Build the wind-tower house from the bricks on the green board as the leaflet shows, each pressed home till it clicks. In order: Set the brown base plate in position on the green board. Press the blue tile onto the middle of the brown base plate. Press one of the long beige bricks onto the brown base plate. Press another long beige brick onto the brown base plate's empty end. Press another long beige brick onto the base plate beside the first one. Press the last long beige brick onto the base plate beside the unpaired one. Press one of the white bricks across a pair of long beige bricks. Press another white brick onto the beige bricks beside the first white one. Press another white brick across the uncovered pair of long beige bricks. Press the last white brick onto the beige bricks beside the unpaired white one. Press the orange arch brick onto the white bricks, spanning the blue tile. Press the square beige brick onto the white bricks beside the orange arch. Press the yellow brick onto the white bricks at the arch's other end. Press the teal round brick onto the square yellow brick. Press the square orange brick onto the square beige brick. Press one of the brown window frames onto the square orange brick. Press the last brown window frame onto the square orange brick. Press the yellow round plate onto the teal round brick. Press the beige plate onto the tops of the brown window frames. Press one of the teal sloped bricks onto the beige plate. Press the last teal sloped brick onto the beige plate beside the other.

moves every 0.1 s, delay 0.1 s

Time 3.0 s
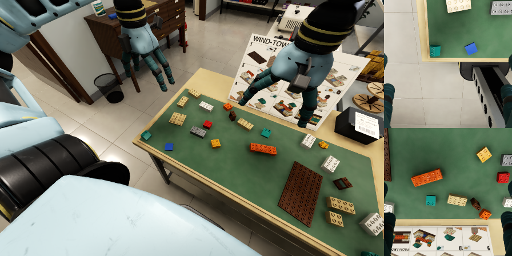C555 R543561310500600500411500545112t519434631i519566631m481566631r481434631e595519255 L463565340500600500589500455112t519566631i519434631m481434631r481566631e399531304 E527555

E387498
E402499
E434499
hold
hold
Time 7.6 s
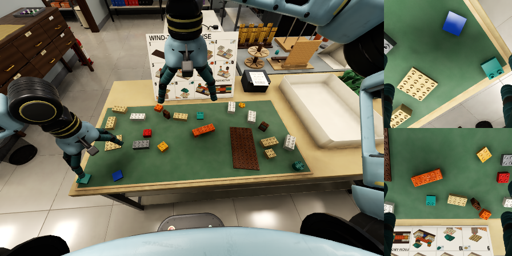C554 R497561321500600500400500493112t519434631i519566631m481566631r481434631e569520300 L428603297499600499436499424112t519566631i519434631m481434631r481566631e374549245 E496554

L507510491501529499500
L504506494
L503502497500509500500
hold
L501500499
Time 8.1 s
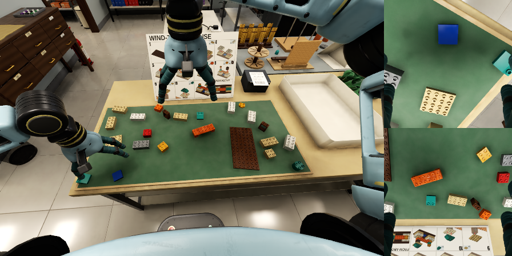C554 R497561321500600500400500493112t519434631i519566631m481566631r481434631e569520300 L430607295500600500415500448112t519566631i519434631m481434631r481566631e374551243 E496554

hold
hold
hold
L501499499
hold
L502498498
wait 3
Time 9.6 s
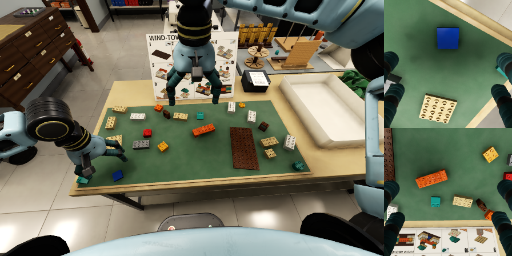C554 R502565322500600500400500494091t519447631i519554632m481554632r481446632e575522300 L430613294500600500414500448091t519553631i519446631m481446631r481554631e374552243 E496554

R554537502500504500500t500511491i500489494m500489494r500511494 L501533499t500489490i500511493m500511493r500489493
R556541502500504500500t500515484i500488488m500488488r500512488 L501524499t500484484i500512487m500512487r500488487
R555543502500504500500t500515484i500484483m500484483r500516483 L501515499t500488489i500513489m500513489r500487489
R554545502500504499500t500512488i500486485m500486485r500514485 L501507499t500494499i500514497m500514497r500486497
R552547502499504499500t500509492i500489488m500489488r500511488 Lt500499498i500504495m500504495r500496495
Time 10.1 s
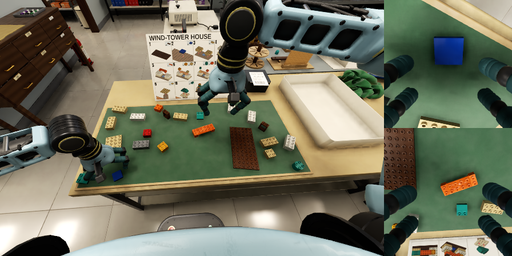C554 R523579323499600500400499500052t519468617i519537622m481537622r481463622e594530295 L430625295500600500414500448053t519532618i519463622m481463622r481537622e374555245 E496554

R550549501499504499500t500508496i500492493m500492493r500508493e536523477 L500500499500499500500t500498495i500502494m500502494r500498494
R548552501500504499500t500509498i500492496m500492496r500508496 Li500499494m500499494r500501494
R545554501500504499500t500504499i500491498m500491498r500509498 Lt500499499i500500498m500500498r500500498
R540557501500504500500t500502498i500498498m500498498r500502498 Lt500491496i500514494m500514494r500486494
R534558501500503500500t500509495i500490493m500490493r500510493 Lt500499500i500501499m500501499r500499499
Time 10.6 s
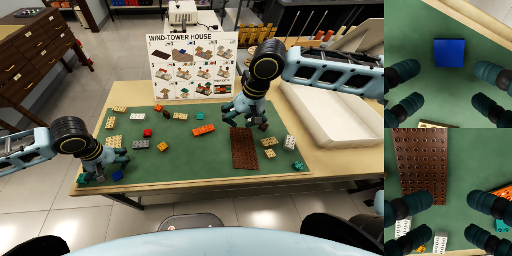C554 R542600325500600500400500505024t519481609i519522610m481522610r481478610e609540287 L430625294500600500415500448044t519529614i519469616m481469616r481531616e374555245 E496554

R526555500t500503499i500496498m500496498r500504498 Lt500495497i500508497m500508497r500492497
R518549500501501499500t500505498i500490495m500490495r500510495 Lt500504501i500495500m500495500r500505500
R511538499t500496503i500502503m500502503r500498503 Li500497499m500497499r500503499
R506528499e501506500
R503516499
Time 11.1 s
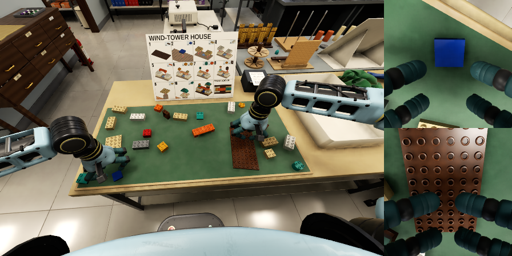C554 R552621325500600499400500508011t519486607i519513605m481513605r481487605e613549282 L430625295500600500415500448037t519527613i519473613m481473613r481527613e374555245 E496554

Li500499500m500499500r500501500
hold
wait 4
R500499499
L499500499
hold
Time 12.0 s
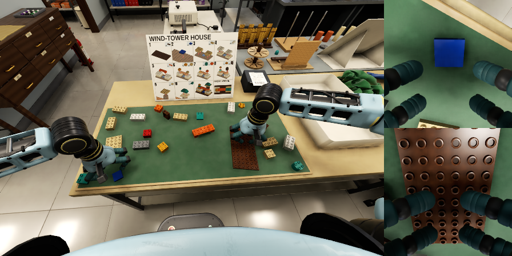C554 R553625325500600500400500508019t519482609i519518609m481518609r481482609e613550283 L430626295500600500415500448040t519528613i519472613m481472613r481528613e374555245 E496554

R500499499
hold
hold
R500505500
R500512500
R500517500
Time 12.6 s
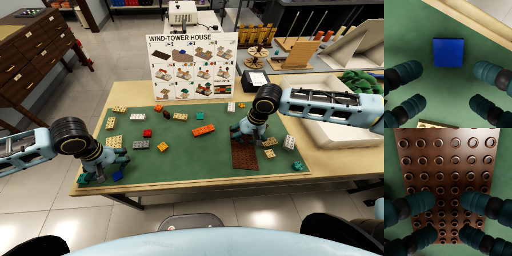C554 R553626325500600500400500508019t519482609i519518609m481518609r481482609e613550283 L430626295500600500415500448040t519528613i519472613m481472613r481528613e374555245 E496554

R500518500
R500516499
R500512499
R500508499
R500505499
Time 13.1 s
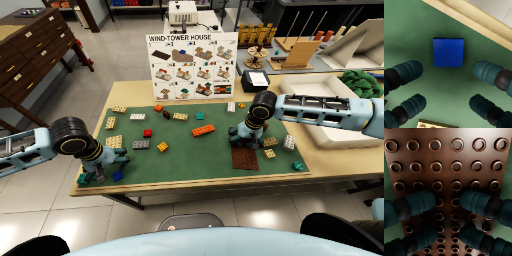C554 R553632325500600500400500508019t519482609i519518609m481518609r481482609e612552284 L430626294500600500415500448040t519528613i519472613m481472613r481528613e374555245 E496554

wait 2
Rm500501501
hold
Rm500501502
Ri500501502
Rt500505500i500496501m500496501r500505500
hold
R501501499500500500500t500505500i500496501m500496501
Rt500500499i500495500m500501500r500499500
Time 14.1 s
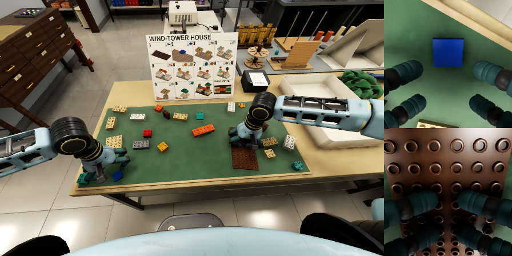C554 R553633326500600500400500508013t519485609i519515609m481515609r481484609e612553284 L430626295500600500415500448040t519528613i519472613m481472613r481528613e374555245 E496554

Rt500502498i500497498m500497498r500503498
Rt500506496i500492494m500492495r500508495
Rt500509494i500488490m500488492r500513492
Rm500487491r500513491
hold
hold
Ri500487489
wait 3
R501500499
hold
R501499499
R500498499
R500497499
R500494499t500507495i500489491m500489493r500511493
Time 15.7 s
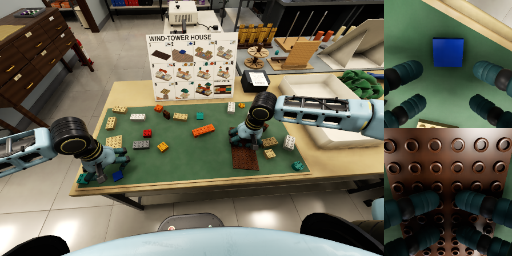C554 R553633326500600500400500508012t519486609i519514609m481515609r481484609e612553284 L430626294500600500415500448040t519528613i519472613m481472613r481528613e374555245 E496554

R500490499t500506496i500491492m500491494r500510494
R497485498500504500500
R491481496500509500500
R482482492500519500500
R472484489500530500500t500507496i500490492m500490494r500511493e490493512
